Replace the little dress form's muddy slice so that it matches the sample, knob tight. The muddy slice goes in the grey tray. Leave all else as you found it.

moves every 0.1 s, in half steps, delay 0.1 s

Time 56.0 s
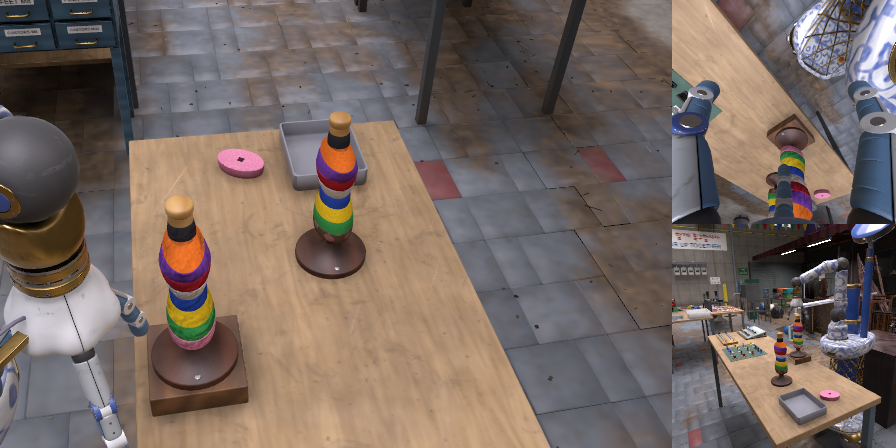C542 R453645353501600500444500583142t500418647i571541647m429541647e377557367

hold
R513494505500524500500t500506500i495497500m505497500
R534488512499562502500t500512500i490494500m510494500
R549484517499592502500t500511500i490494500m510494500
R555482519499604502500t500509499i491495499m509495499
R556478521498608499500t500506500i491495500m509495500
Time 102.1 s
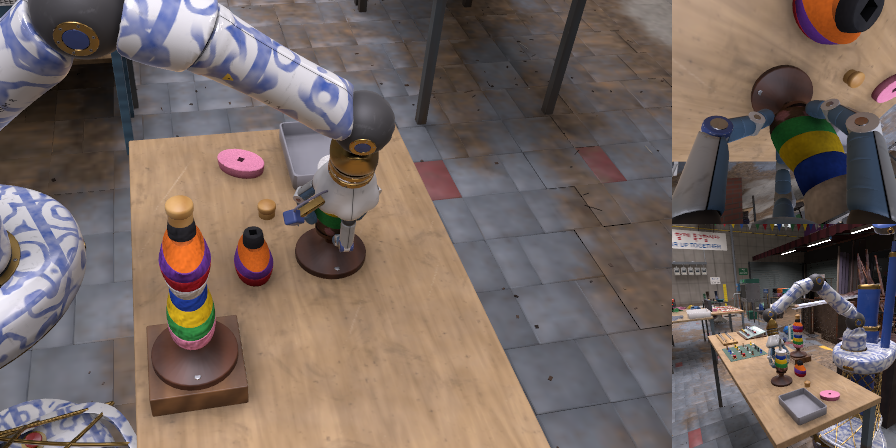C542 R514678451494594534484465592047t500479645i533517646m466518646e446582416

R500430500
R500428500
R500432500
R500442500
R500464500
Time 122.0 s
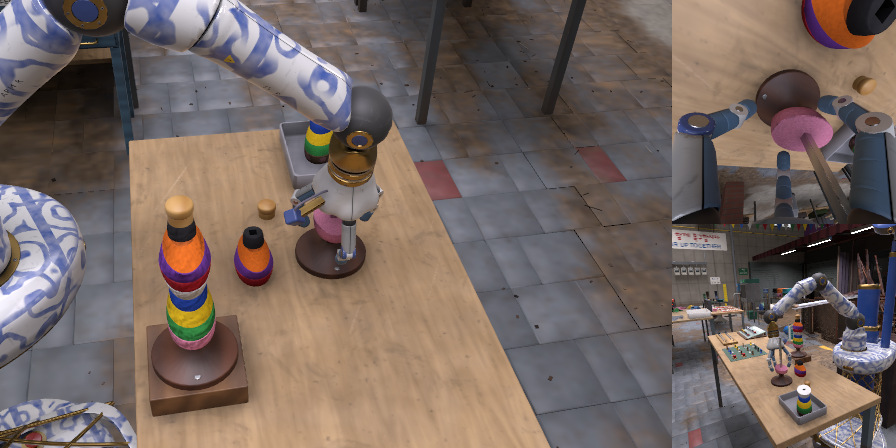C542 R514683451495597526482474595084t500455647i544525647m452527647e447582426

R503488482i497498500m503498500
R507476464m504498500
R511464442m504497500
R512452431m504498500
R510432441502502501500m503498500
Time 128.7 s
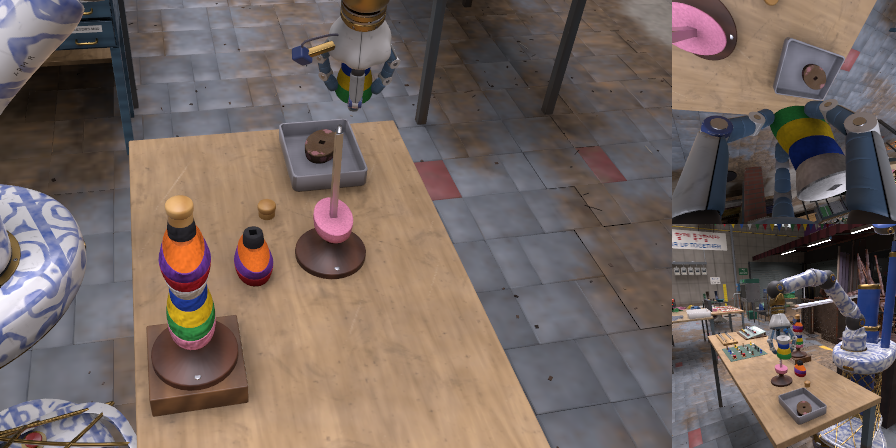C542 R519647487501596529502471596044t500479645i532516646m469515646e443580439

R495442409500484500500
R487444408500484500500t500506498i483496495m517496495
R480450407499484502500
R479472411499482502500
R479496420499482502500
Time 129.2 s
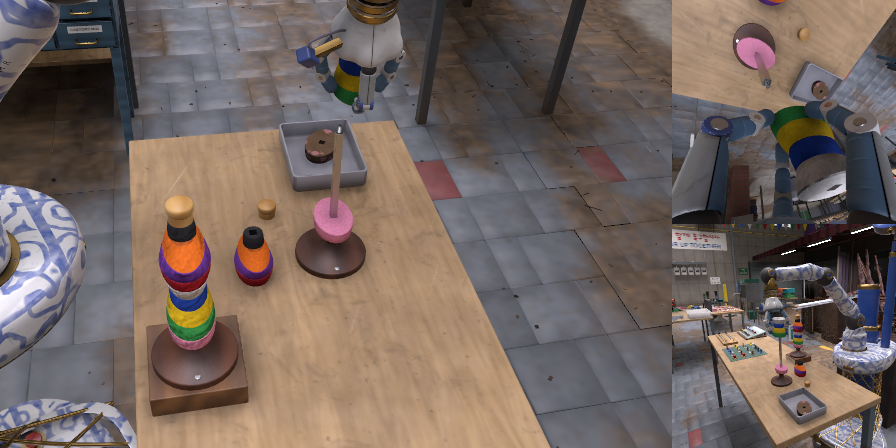C542 R517632463497596529487471595044t500479645i531516646m469516646e439576429

R486520446499486502500i483495495
R492532477500492500500t500505498
R499526497
hold
hold
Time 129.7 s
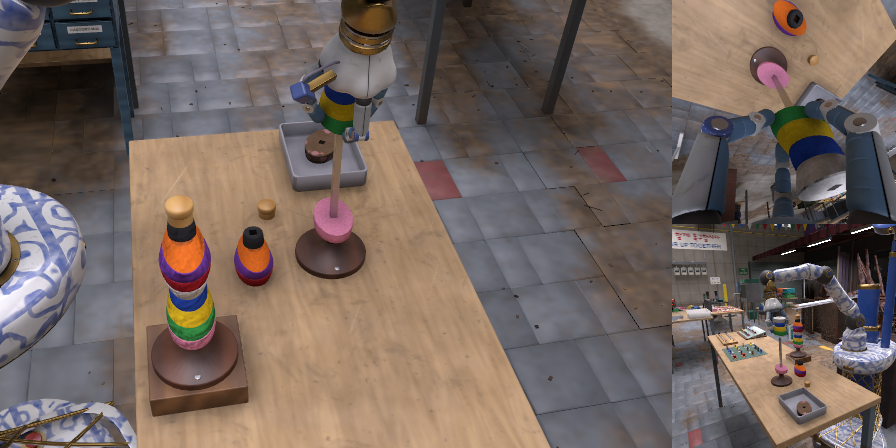C542 R514636451494596528478471593044t500480645i531516646m469516646e437574423

hold
R499502497m518496495
R499506497
R499508497500502500500
R500508500
R500508500
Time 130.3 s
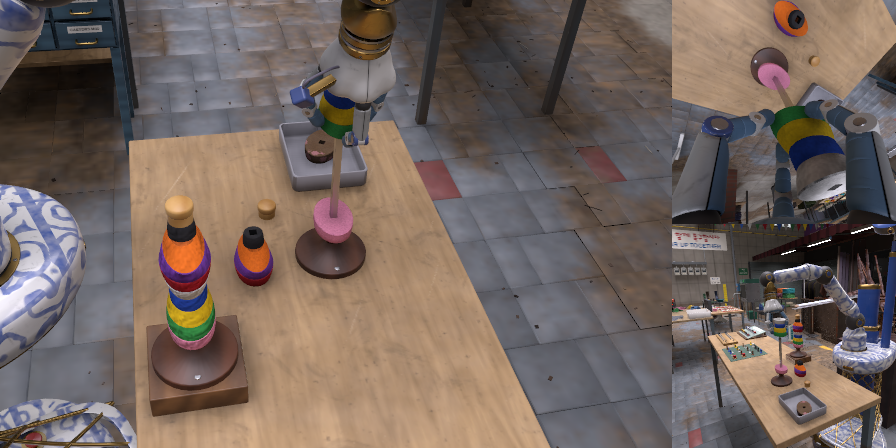C542 R514637451494596528478471593044t500480645i531516646m469516646e437574423

R500510500m518495495
R500510500
R500510500
R500510500
R500508500t500504499
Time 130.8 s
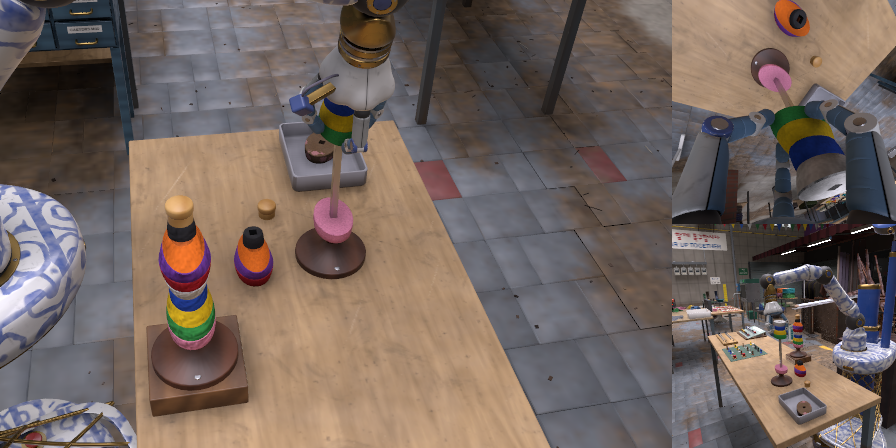C542 R514640451494596528479471593044t500480645i531516646m469516646e437574423

R498508499
R498510499
R500510500
R500510500
hold
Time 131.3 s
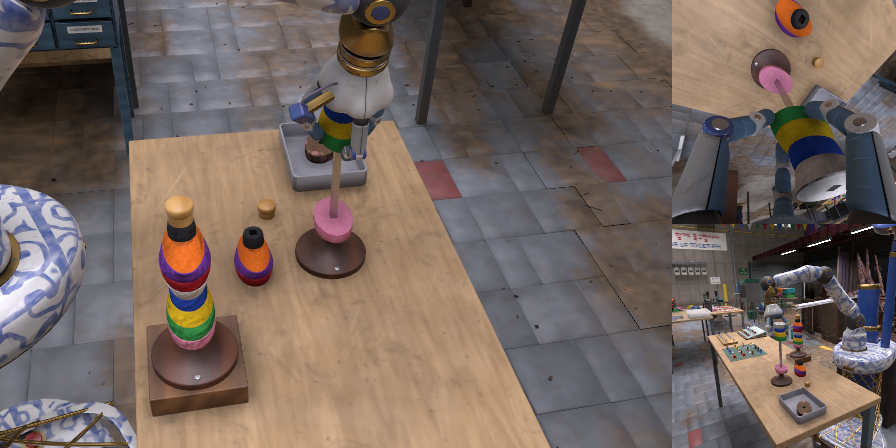C542 R514643451494596528479471593044t500479646i531516646m469516646e438574423

R500502500
hold
hold
hold
R498516499
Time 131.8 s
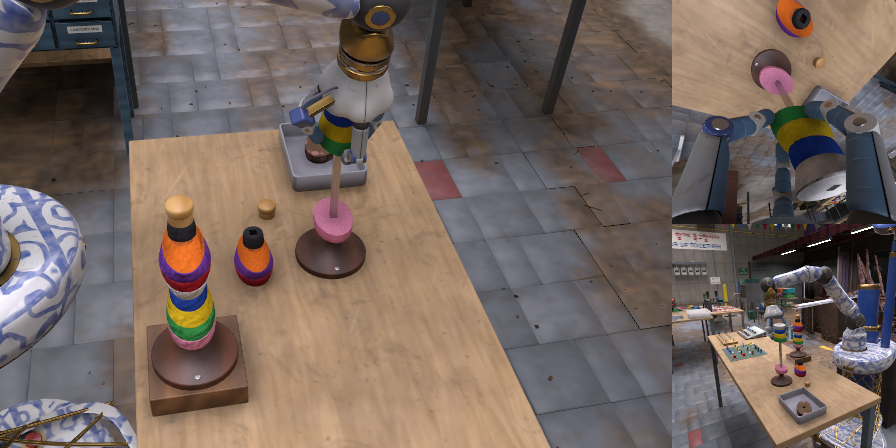C542 R514644451494596528479471593044t500479646i531516646m469516646e438574423

R500534500
R500544500
R500546500m519496494
R500548500
R500552500
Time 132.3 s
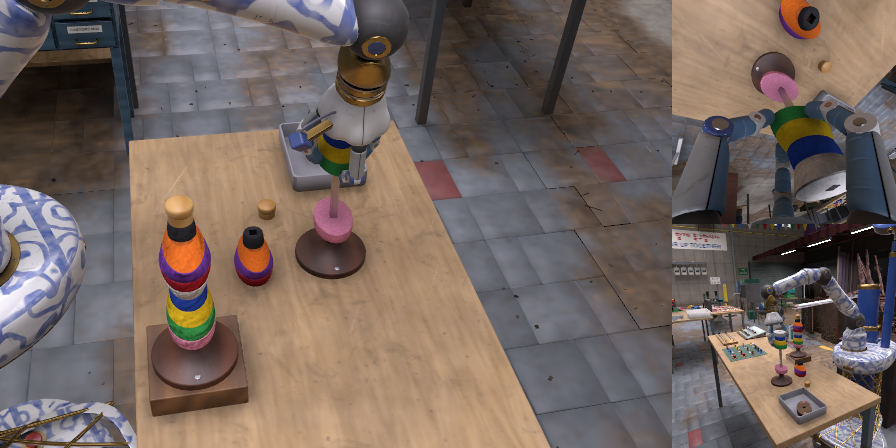C542 R514653451494596528479471593044t500479646i531516646m469516646e439575423

R500560500
R500568500
R500574500
R500574500
R500560500t500504498
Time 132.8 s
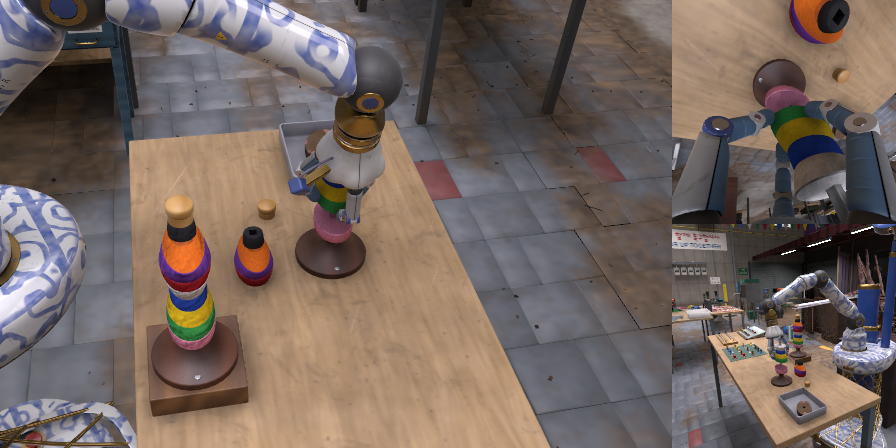C542 R514671451494596528479471593044t500479646i532516646m469516646e443579422

R500542500t500503499i487496496m514496496e515514506
R500522500500504500500t500501500i495499499m505499499
R500506500500506500500t500499500i500501500m499500500
R500500500500502500500t500499500i500501500m499501500
R500500500500496500500t500498500i501501500m498501500
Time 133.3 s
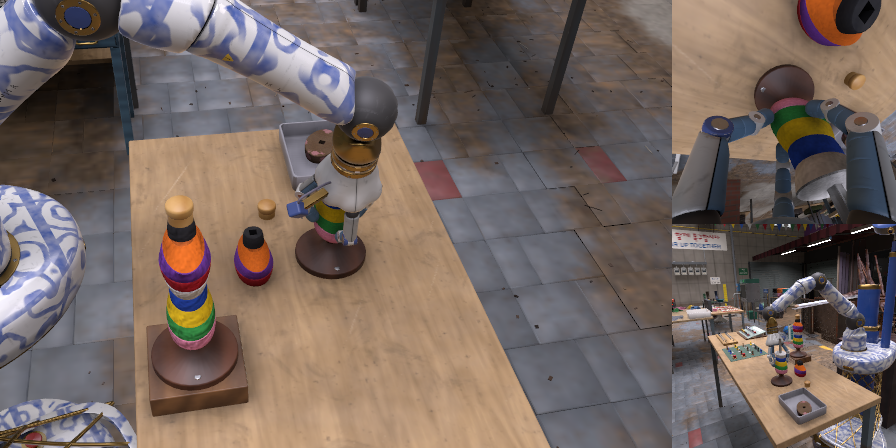C542 R514679451494596528481471594048t500478646i534516647m468517646e446582423

Rt500497500i501501500m498501500
R500500500500498500500t500492500i504504500m495503500
Rt500482501i509507500m491507500
Rt500478501i512509500m488509500
Ri509506500m491507500
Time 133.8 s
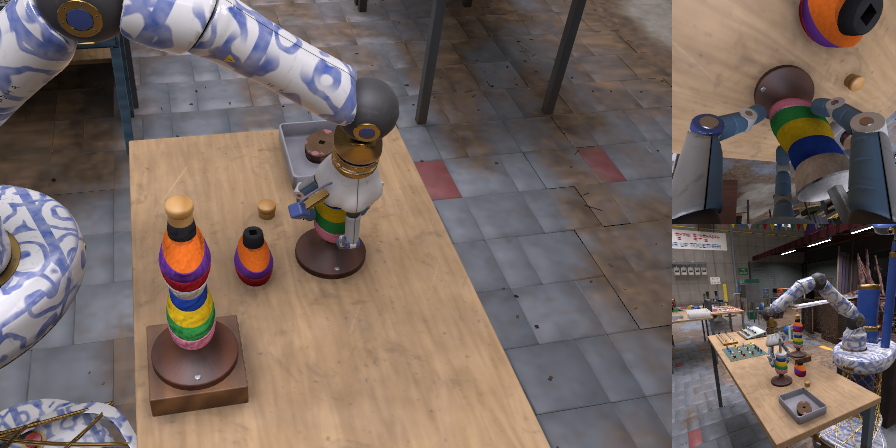C542 R514679451494596528479471593066t500465647i539521647m461521646e446582423

Rt500491500i503503500m496503500
R501498498t500496500i500501500
R504488484t500496500
R507478468i499500500m502499500
R511466448
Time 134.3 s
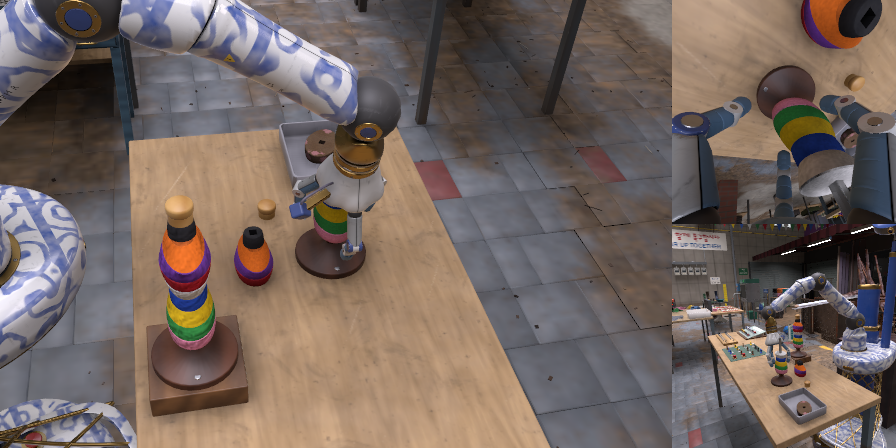C542 R515677449494596528479471593085t500451647i545526647m455526646e446582422

R514458436i499499500
R515444433498496499500
R508438440496492500500
R476456455490482498500
R440484468486474496500
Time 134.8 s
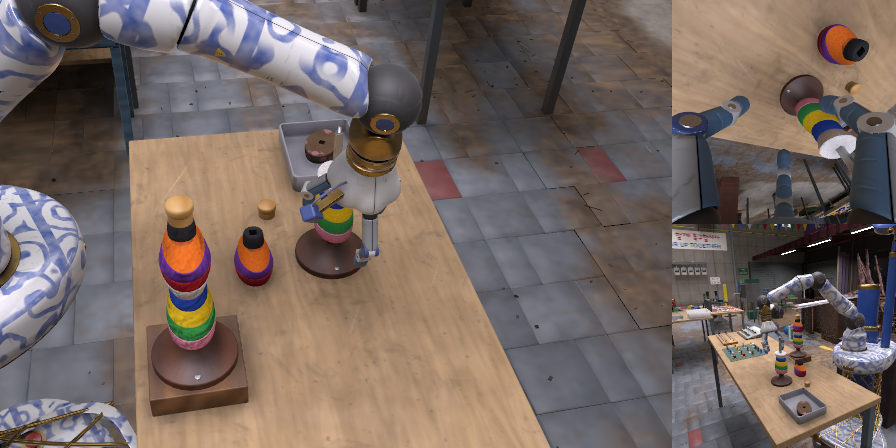C542 R517664433493596526475473593084t500450647i544525647m457525647e444581417

R417510487485470494500
R411526506483468493500
R418534531483468493500
R424534551483468493500
R434534564483468493500
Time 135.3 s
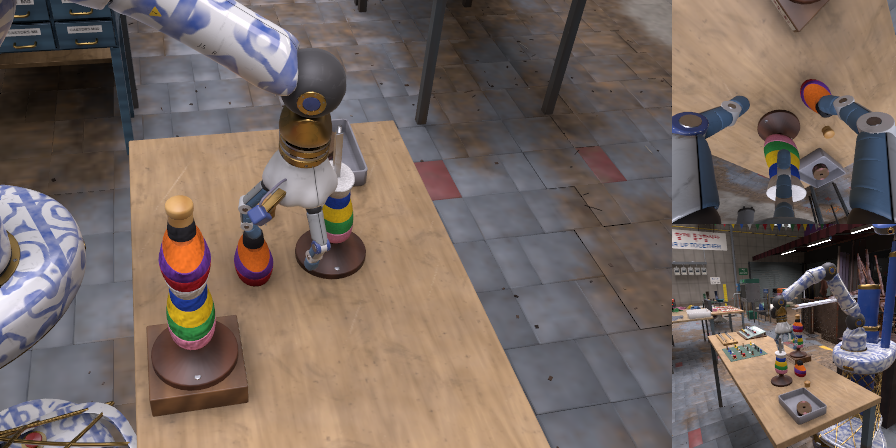C542 R497669434495599510449488585084t500450647i544525647m457525647e430569420

R443530569486470492500
R456524559490476494500
R470516541493484495500
R486508522
hold
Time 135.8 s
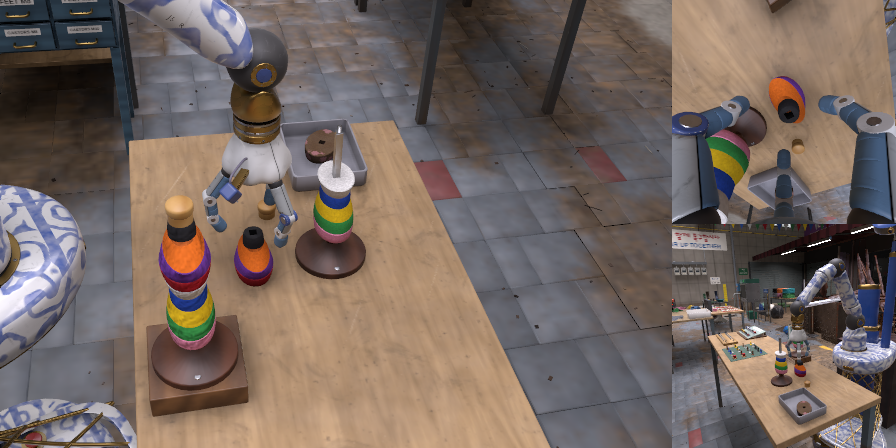C542 R485676448500600500431500573084t500450647i544525647m457525647e423565428

R500500500500500500500
hold
R500502500
R503516499500502500500
R501532498500504500500
R501548498
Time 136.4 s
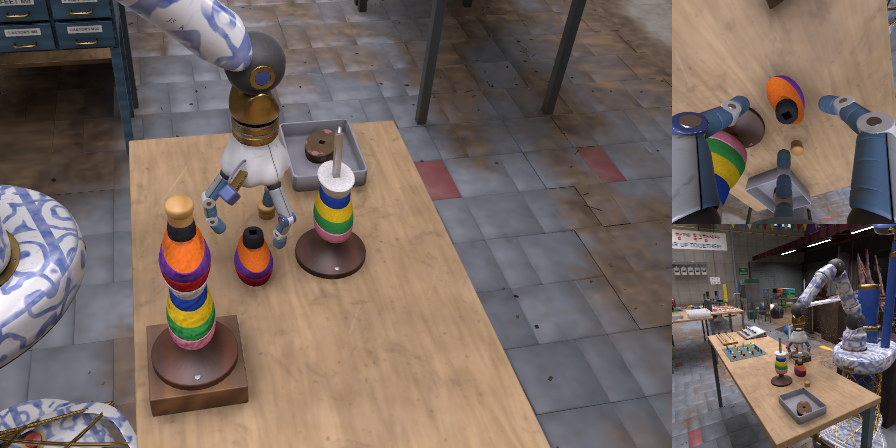C542 R485678448500600500432500573084t500450647i544525647m457525647e423565428

R501560498
R500566500
R500564500t500503500i497499500m503499500
R500550500t500508500i493496500m507496500
R500536500t500512500i490494500m510494500
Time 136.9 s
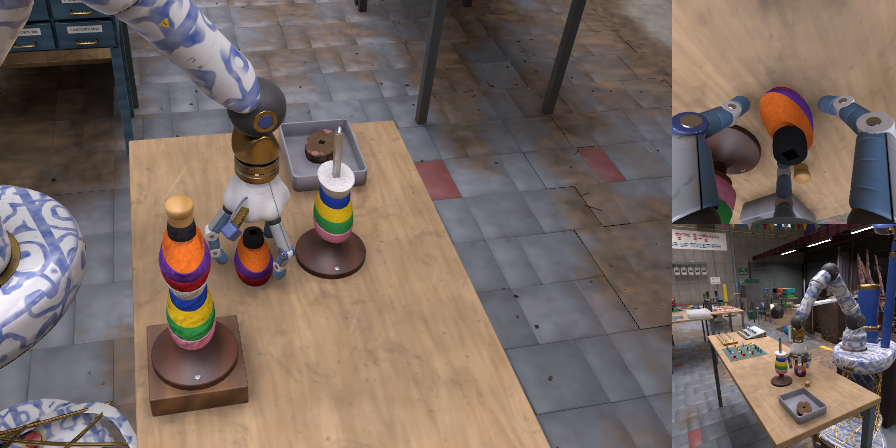C542 R485694448500600500433500574082t500451647i543525647m458524647e433571429

R498520499t500512500i490494500m510494500
Rt500512500i489494500m510494500
Rt500513500i489494500
Rt500502499i497498499m503498499
Rt500505497i493496497m508496497
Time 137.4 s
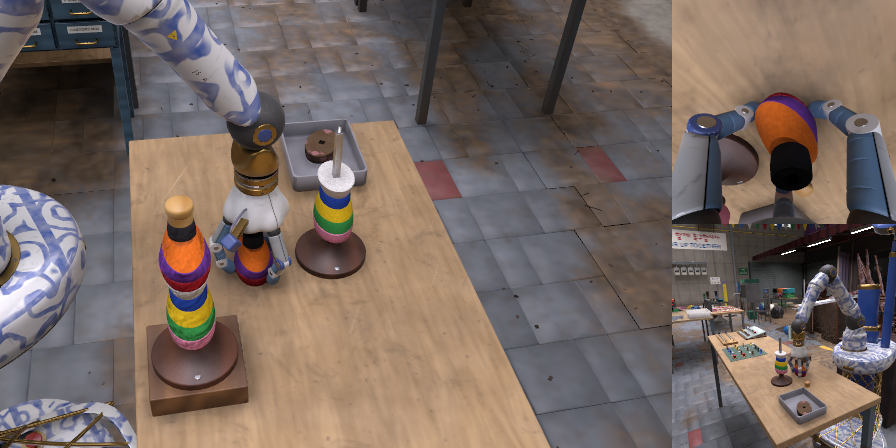C542 R485697448500600500433500574060t500464648i533520648m466520647e435573430

Rt500508496i488493495m513493495
R500496500i488493496m513493496
R500480500t500509498m512494497
R500460500
R500432500
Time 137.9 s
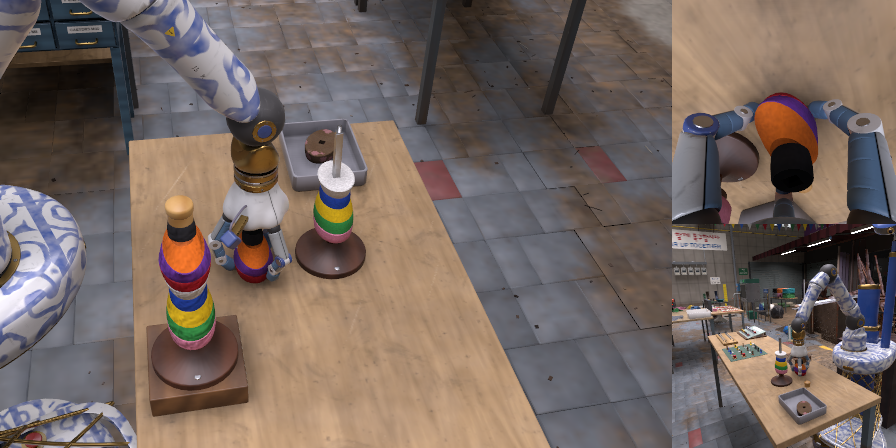C542 R485695448500600500433500574059t500464646i533519646m467519646e435572430

R500410500
R502396501
R502392501
R504390502t500506498i487494497m512498497
R509390504
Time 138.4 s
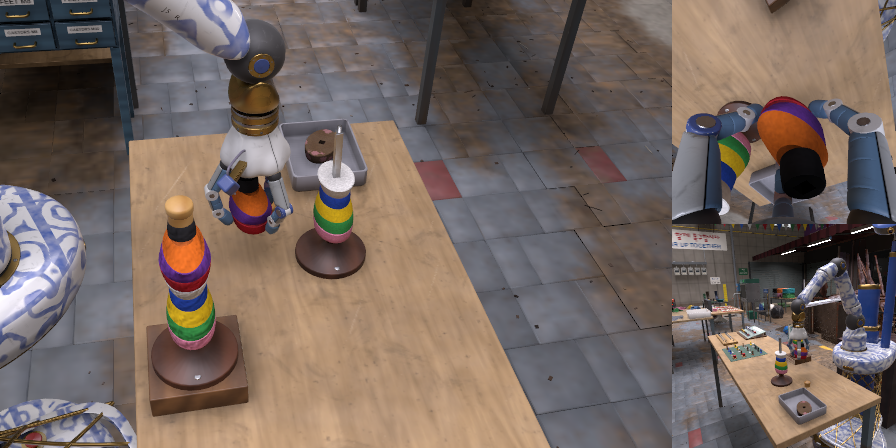C542 R485670448500600500433501574056t500467646i534519646m468516646e421564428

R521392507500498500500t500504499i486494497m512500498
R530396511i487495497
R546402515
R557408520t500503499m512499497
R571420523i486496497
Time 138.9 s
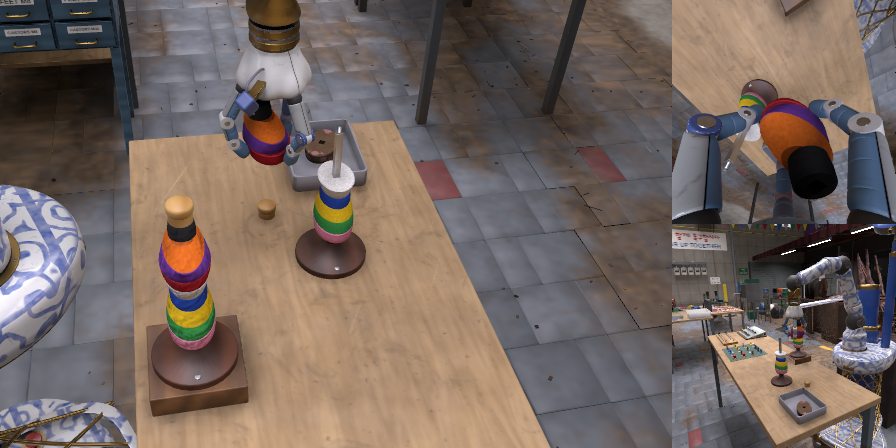C542 R492643451501600500432501573055t500468645i535519647m468517646e415562429

R580432527m513500497
R587458530500498500500
R583484529t500502499
R555514519t500502500
R525532508t500501500
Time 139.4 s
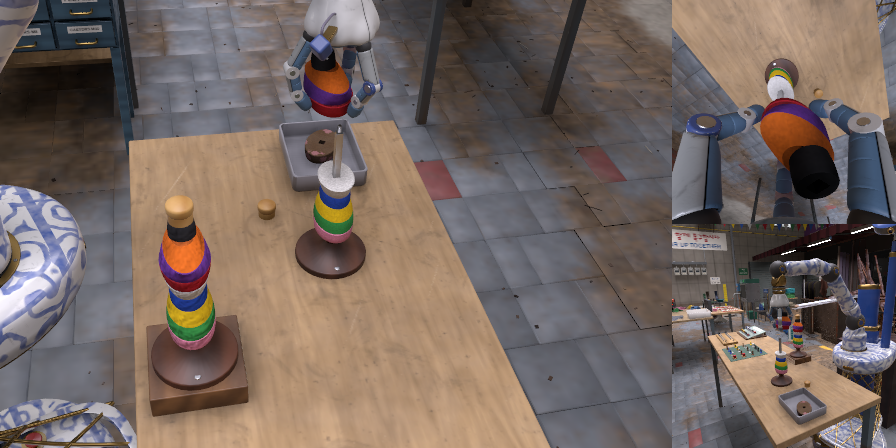C542 R512630458500600500431500573055t500468645i535519647m469518646e433571432

R506526502i485496496
hold
hold
hold
R493490497i485497496
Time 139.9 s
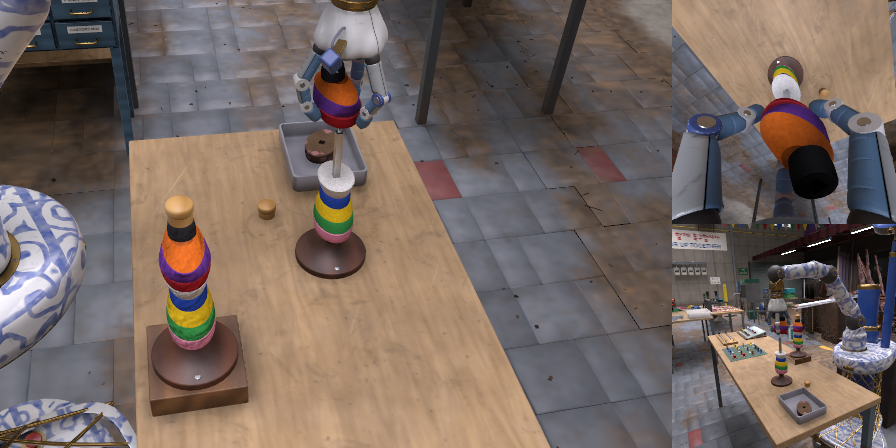C542 R514635458500600500431501573055t500468646i535519647m469518646e436573433

R483482493
R464490487
R448508480
R437522474t500501500i484497497m512499497
R432532471
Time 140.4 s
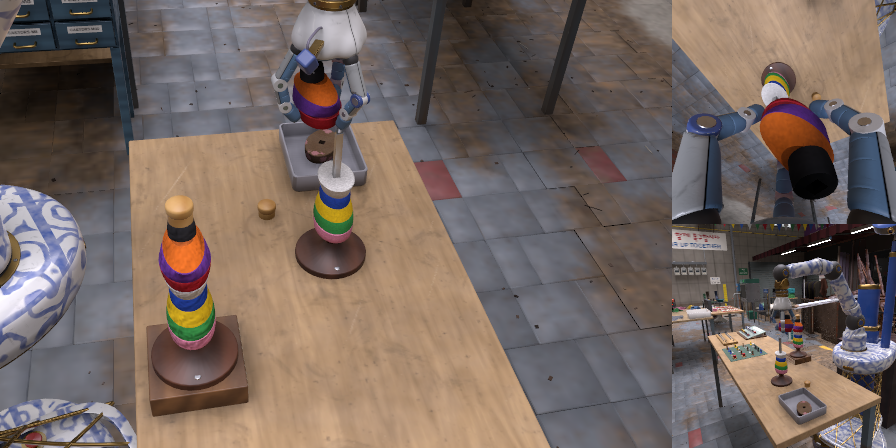C542 R505634455501600500431501573055t500468646i535519646m469518646e429569431

R435544475
R440552477
R452560480
R461568484i484497496
R472576488
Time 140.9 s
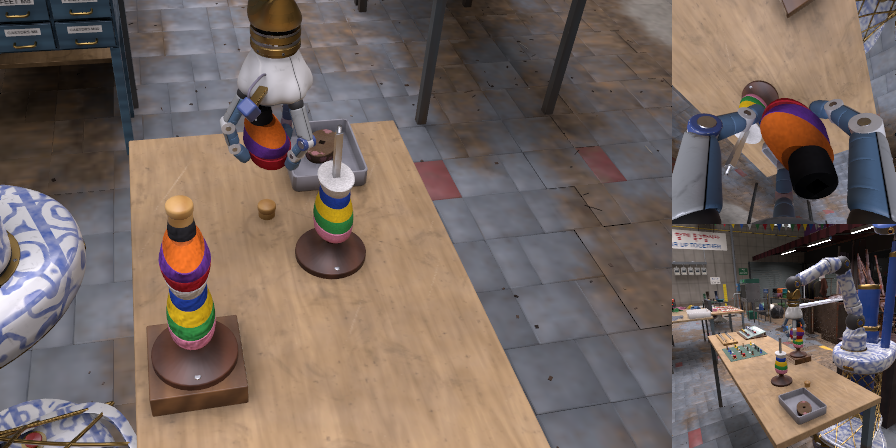C542 R490648449501600500431501573055t500468646i534520646m469518646e415562428

R480580491
R487580495
R493580497
R498582499
R500582500
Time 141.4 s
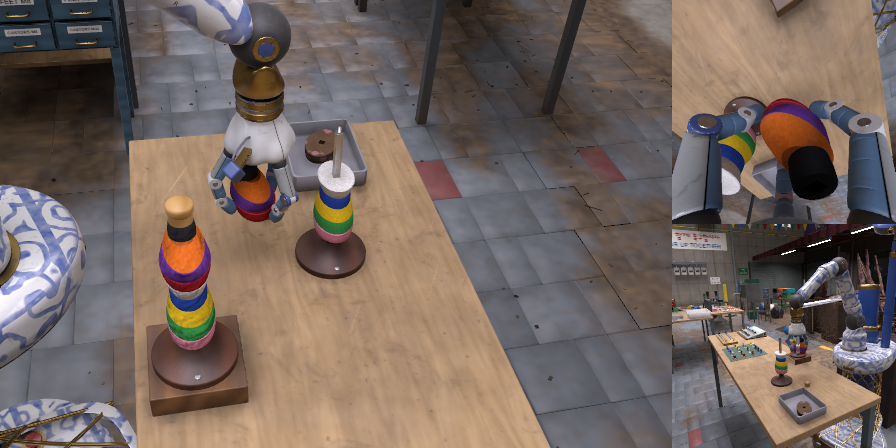C542 R486670447500600500431500573056t500468646i534520646m468518646e419563428

R500580500
R498578499500500500500
R498570499
R500560500
R500546500
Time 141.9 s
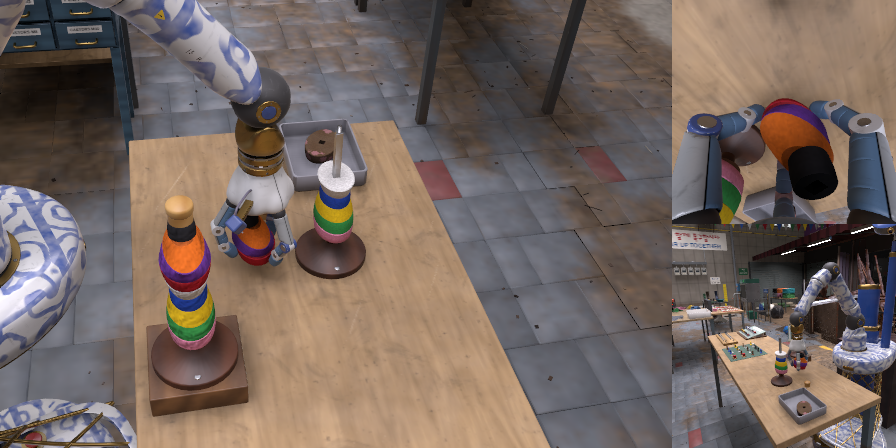C542 R486690447500600500431500573056t500468646i534520646m468518646e431569429

R500536500
R500528500
R500522500
hold
R500502500
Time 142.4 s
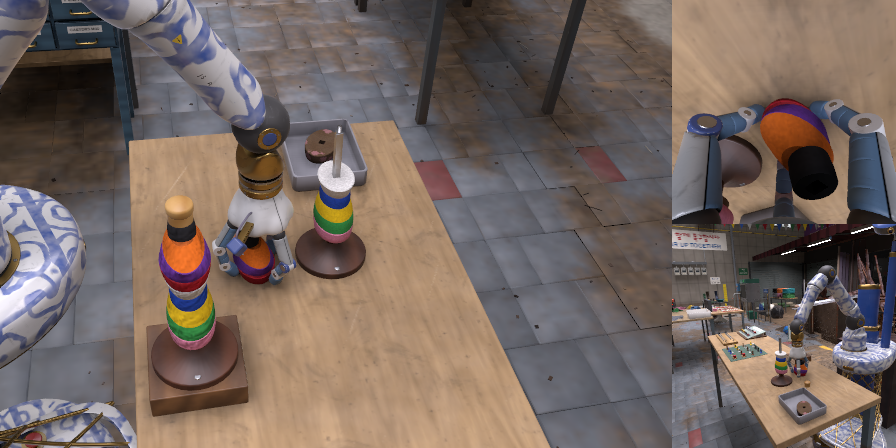C542 R486699447500600500431500573055t500468646i534520646m469518646e437574429

hold
hold
R500500500500504500500i488497498m509499498
R500500500500506500500t501500500i496499500m503500500
R500500500500502500500i501500500m499500500
R500500500500496500500t500498500i501501500m499501500
